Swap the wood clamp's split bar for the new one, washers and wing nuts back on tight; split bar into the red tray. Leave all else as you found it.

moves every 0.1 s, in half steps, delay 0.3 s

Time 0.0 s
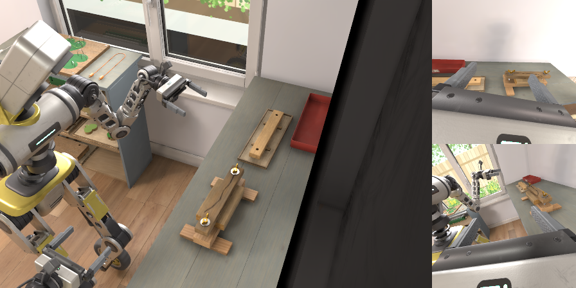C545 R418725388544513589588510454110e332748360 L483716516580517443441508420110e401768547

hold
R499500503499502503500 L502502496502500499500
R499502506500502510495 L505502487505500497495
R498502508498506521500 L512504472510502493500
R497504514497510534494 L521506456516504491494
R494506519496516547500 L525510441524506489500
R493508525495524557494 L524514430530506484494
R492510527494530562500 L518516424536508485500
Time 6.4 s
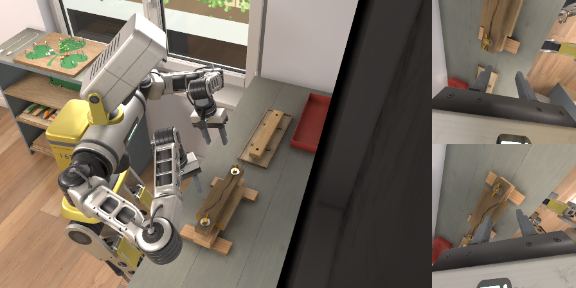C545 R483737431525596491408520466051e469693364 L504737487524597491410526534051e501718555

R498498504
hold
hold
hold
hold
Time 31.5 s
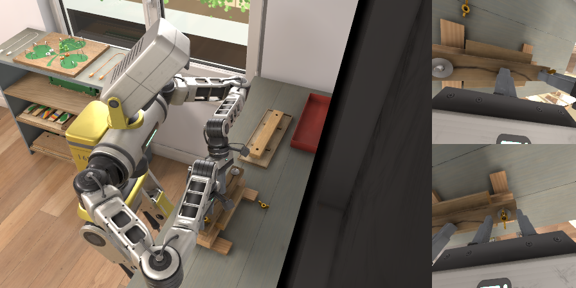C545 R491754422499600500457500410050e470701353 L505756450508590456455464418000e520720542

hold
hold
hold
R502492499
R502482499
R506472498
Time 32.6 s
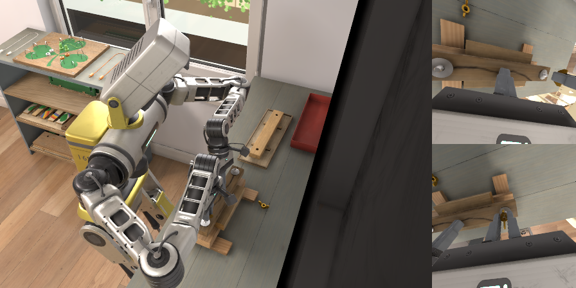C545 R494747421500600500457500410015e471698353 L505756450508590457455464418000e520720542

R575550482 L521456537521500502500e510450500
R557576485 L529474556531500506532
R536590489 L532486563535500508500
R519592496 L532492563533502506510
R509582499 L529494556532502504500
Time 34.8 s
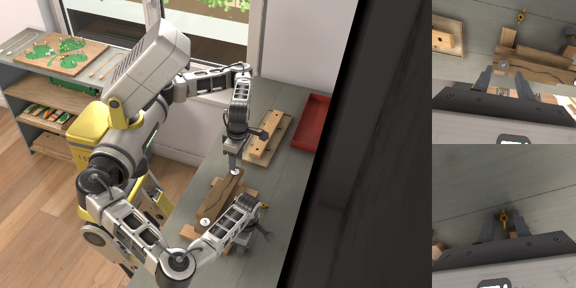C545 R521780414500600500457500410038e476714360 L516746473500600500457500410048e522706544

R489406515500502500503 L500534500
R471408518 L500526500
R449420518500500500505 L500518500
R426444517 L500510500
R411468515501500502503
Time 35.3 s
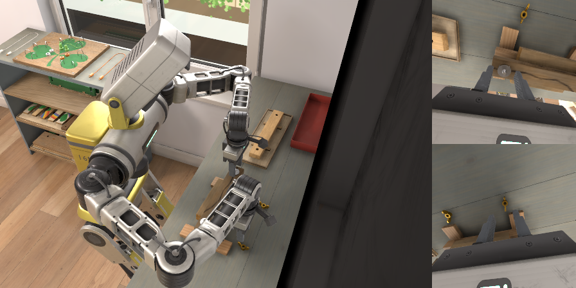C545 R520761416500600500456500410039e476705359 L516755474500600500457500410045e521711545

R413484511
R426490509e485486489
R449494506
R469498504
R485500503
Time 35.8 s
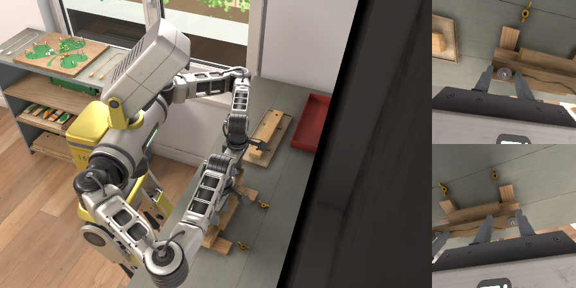C545 R500747421500600500456501410047e472699354 L516757474500600500456500410045e521712545

hold
hold
L500502500500500500460
L500502500500500500460
L500502500500500500460
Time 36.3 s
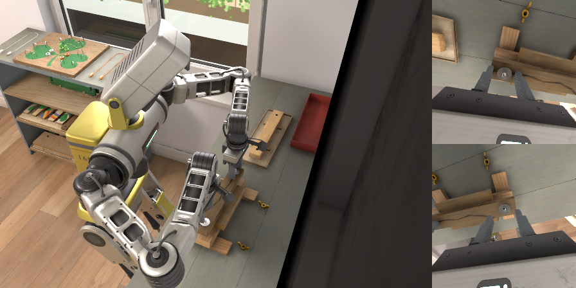C545 R492746422500600501456500410047e470697353 L516757474500600500456500410045e521712545

L500502500500498500490
L500502500500498500490
L500502500500500500490
hold
hold
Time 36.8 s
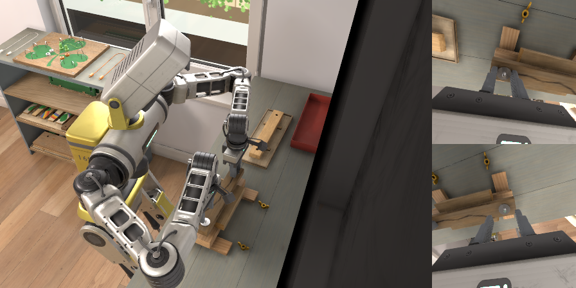C545 R492746422500600501456500410047e470698353 L516757474500600500457500410029e521712545

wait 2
R500506500 L500492500
R498514501497498499500 L500484500
R498524501 L500476500
R498532501 L500470500
R497536499 L509466499
R497534499 L522468497
R500526500 L551484494
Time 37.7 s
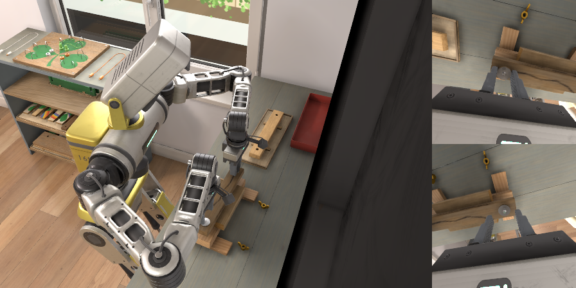C545 R492749422500600499457499410047e471699353 L516754474500600500457500410029e521710545

R500518500 L581500490
L594514489
R500502500 L591528488e506502481
L574552491
L554576494
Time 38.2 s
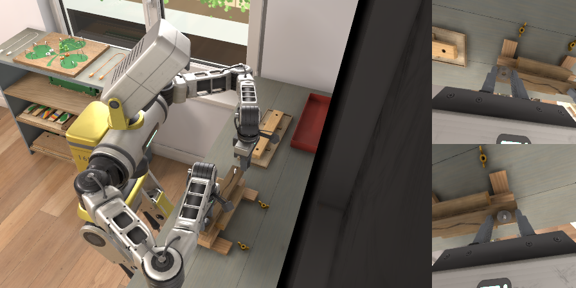C545 R491757422500600499457499410047e471703353 L527749472500600500457500410029e522708543

L534590496
L518588498
L509578499
L503564501
L500546500
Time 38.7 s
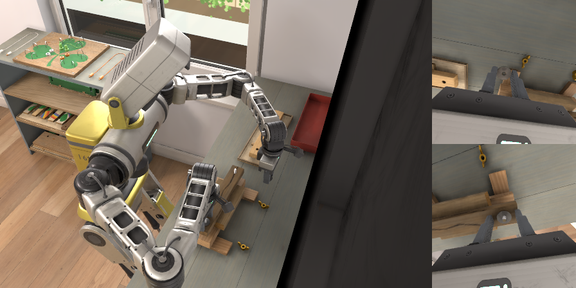C545 R491757422500600499457499410047e471703353 L545764470500600500457500410029e523713539

L500532500
L500522500
L500514500
L500506500
hold
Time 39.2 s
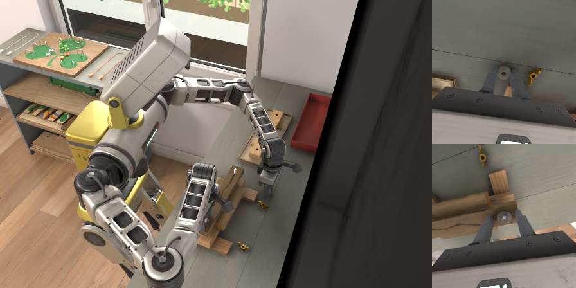C545 R491757422500600499457499410047e471703353 L547780470500600500457500410029e522720538

R500500500500500500460 L500502500500500500519
R500500500500500500460
R500500500500500500467
hold
hold
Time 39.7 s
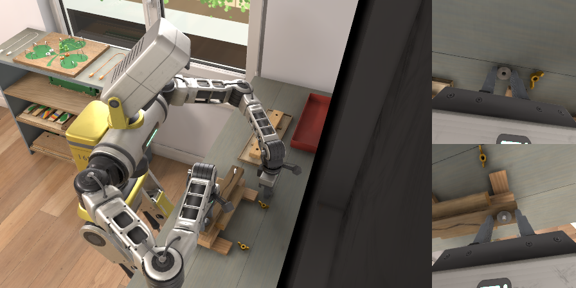C545 R491757422500600499457499410033e471703353 L547782470500600500457500410030e522721538

hold
R500492500 L499490498
R500482500 L499476498
R500474500 L497452499
R500470500 L494434499
R496460498 L488416494
R489452495501500497500 L480406489500504500500
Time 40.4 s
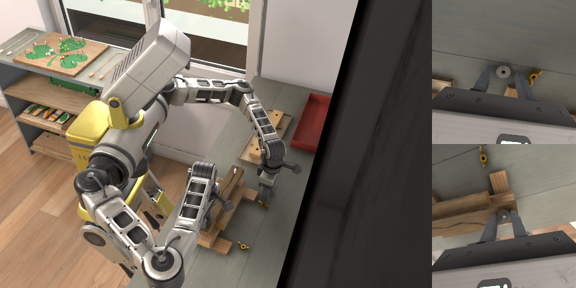C545 R491755422500600499457499410029e471702353 L547780470500600500457500410048e522720538

R478446489502500496500 L467410484497520495500
R469446483502500496500 L459424480493538490506
R473460485502500496500 L456448479490550485500
R483476493 L455472480487558485505
R493490497500500500500 L458488481484560487500
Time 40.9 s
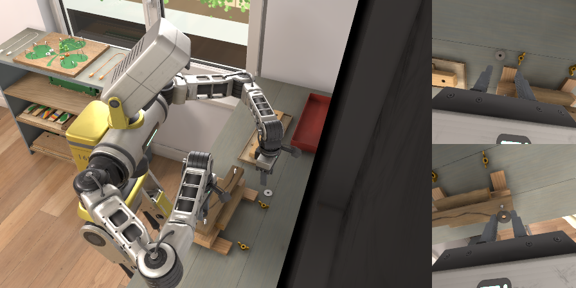C545 R489743421502600500457501410029e469696352 L542757468502600499451500413048e524711538

L456496479482560488504
R500500500 L454498479482560491500
L454496479480560492503e488506525
L453498481479560495500e487508526
L452498480479560498503e487514524
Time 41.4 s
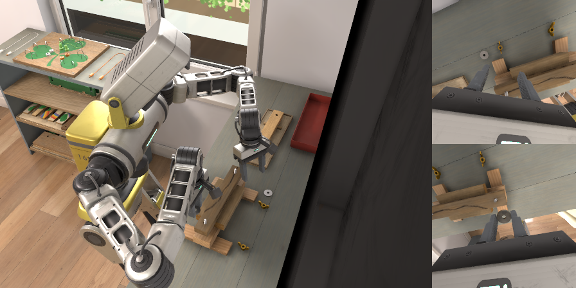C545 R484737419504600501457503410029e465693349 L529749462511598481413500451061e522709543

L449496479478560500500
L450496484478560503500
L455496485481554504500
L462496487483544504503
L473498492489532505500
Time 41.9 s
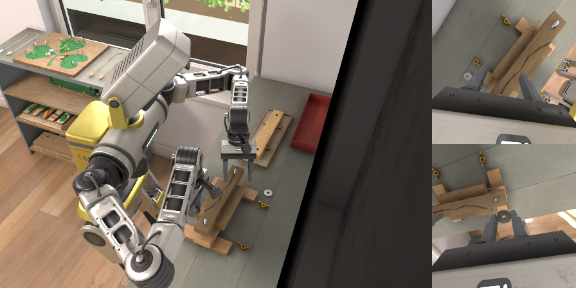C545 R484737419504600501457503410029e465693349 L516748456497591459400500507067e519713549

L485500496495518503500
L493500497498508501500
L497500499
hold
L500500500500500500500
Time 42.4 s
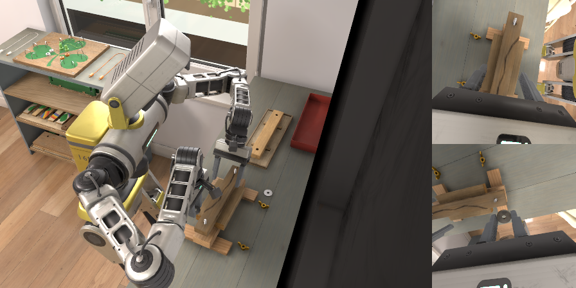C545 R484737419504600501457503410029e465693349 L507747453478585452409500542070e518716550

hold
L500508500
L500516500500500500494
L500530500
L500542500
L500546500
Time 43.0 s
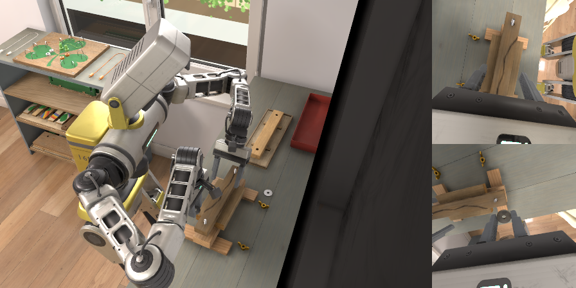C545 R484737419504600501457503410029e465693349 L506748453477585452410500543070e518717550

L500542500
L500530500
L501520502
hold
L500502500
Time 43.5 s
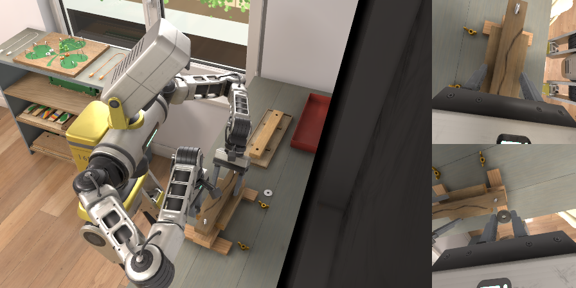C545 R484737419504600501457503410029e465693349 L506758453477585452410500543064e516722551

L500500500500500500460
L500500500500502500460
L500500500500500500490
L500500500500500500490
L500500500500500500490
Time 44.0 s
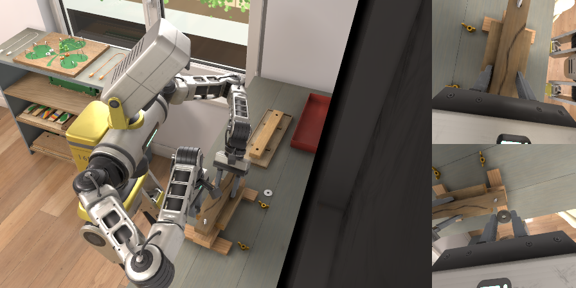C545 R484737419504600501457503410029e465693349 L506761453477585452410500543044e515723551

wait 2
L500490500
L500478500
L499466498
L500460500
L500458500
L502458499500498500500
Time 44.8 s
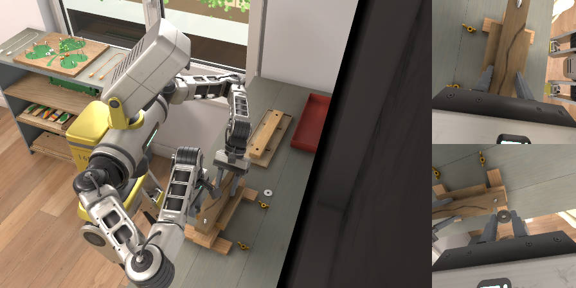C545 R484737419504600501457503410029e465693349 L507759453477585452410500543045e516722551

L507462503500486500500
L515468507498470501500
L522484511498452501500e488480528
L531494513499440503500
L534498518499434503500
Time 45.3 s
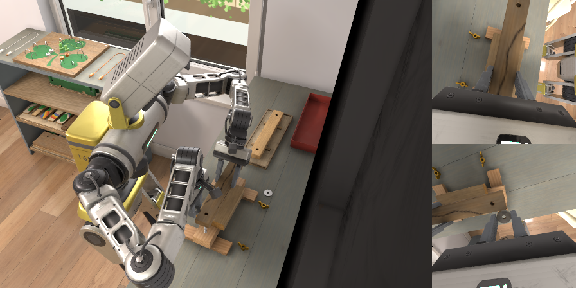C545 R484737419504600501457503410029e465693349 L507748453479585452408500539045e517717550

L535500519499432503500
L532500519499432503500
L534500521501432502500
L534500521500432500500
L532498522498432501500
